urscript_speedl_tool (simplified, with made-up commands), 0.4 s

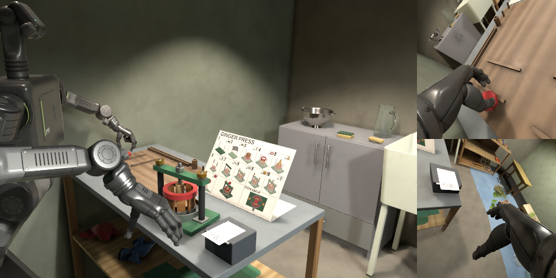R -127 443 704, 0 100 0, 100 0 -4, 96, tips 15 -12 123, 21 106 124, 4 106 125, -13 107 122, -28 104 102. L -434 559 1715, 0 100 -1, -99 0 -17, 37, tips 15 -21 124, 24 -73 126, 6 -73 125, -10 -40 66, -21 -39 59. Base. Camera 1434, 0 28 96, 100 -1 0

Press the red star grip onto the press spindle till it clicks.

right: speedl(in_tool([0.001, 0.000, 0.000, 0.00, 0.00, 0.00]), a=5)
right: rq_move(0)
right: set_thumb([0.000, 0.000, 0.000])
right: set_index([0.000, 0.000, 0.000])
right: set_middle([0.000, 0.000, 0.000])
right: set_ring([0.000, 0.000, 0.000])
right: set_little([0.000, 0.000, 0.000])
left: speedl(in_tool([-0.052, 0.018, 0.018, 0.01, -0.01, -0.16]), a=5)
left: rq_move(156)
left: set_thumb([0.000, 0.000, 0.000])
left: set_index([0.000, 0.000, 0.000])
left: set_middle([0.000, 0.000, 0.000])
left: set_ring([0.000, 0.000, 0.000])
left: set_little([0.000, 0.000, 0.000])
set_base([0.000, 0.000, 0.000])
